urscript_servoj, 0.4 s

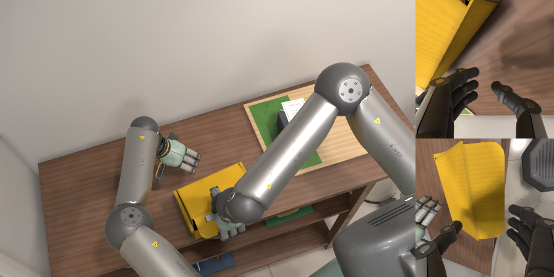R joints 125 -9 -107 111 -67 10 38, 416 92 174, 31 -3 -95, -94 15 -31, 77, tips 0 -48 145, 23 47 147, 0 47 146, -23 45 147. L joints 94 17 -111 58 -60 35 -9, 654 69 68, -9 -42 -90, 83 47 -30, 20, tips 0 20 145, 23 -18 147, 0 -18 147, -23 -18 147. Torso joints 713. Base. Camera 70 283 1226, 46 -23 -86, -54 -84 -6
servoj([2.1875, -0.1570, -1.8642, 1.9427, -1.1754, 0.1735, 0.6638]) # right
rq_move(100) # right
set_thumb([0.000, -0.048, 0.145]) # right
set_index([0.023, 0.047, 0.147]) # right
set_middle([0.000, 0.047, 0.146]) # right
set_ring([-0.023, 0.045, 0.147]) # right
servoj([1.6356, 0.2986, -1.9383, 1.0054, -1.0465, 0.6089, -0.1643]) # left
rq_move(214) # left
set_thumb([0.000, 0.020, 0.145]) # left
set_index([0.023, -0.018, 0.147]) # left
set_middle([0.000, -0.018, 0.147]) # left
set_ring([-0.023, -0.018, 0.147]) # left
set_torso([0.713])
set_base([0.000, 0.000, 0.0000])

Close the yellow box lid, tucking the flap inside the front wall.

servoj([2.1457, -0.3248, -1.8855, 2.0121, -1.2857, -0.0583, 0.8681]) # right
rq_move(112) # right
set_thumb([0.000, -0.045, 0.145]) # right
set_index([0.023, 0.043, 0.147]) # right
set_middle([0.000, 0.043, 0.147]) # right
set_ring([-0.023, 0.043, 0.147]) # right
servoj([1.6361, 0.2934, -1.9409, 0.9979, -1.0476, 0.6131, -0.1653]) # left
set_torso([0.712])
set_base([0.000, 0.000, 0.0001])
